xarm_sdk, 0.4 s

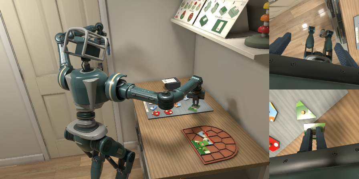R 375 -614 91, 27 4 -96, 15 -99 1, 11. L 386 158 388, 0 0 -100, 0 -100 0, 110. Base. Camera -866 -915 834, 76 48 -44, 51 -86 -7
right.set_servo_cartesian([375.1, -614.1, 91.4, 179.6, -15.8, 8.9])
right.set_gripper_position(83)
left.set_servo_cartesian([385.7, 158.0, 388.4, 179.9, 0.0, 0.1])
left.set_gripper_position(850)
base.move(0.0, 0.0, 0.0)

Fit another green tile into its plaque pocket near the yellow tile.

right.set_servo_cartesian([285.7, -620.8, 93.2, 180.2, -15.2, 26.5])
right.set_gripper_position(4)
left.set_servo_cartesian([385.4, 158.1, 388.7, 180.0, 0.0, 0.1])
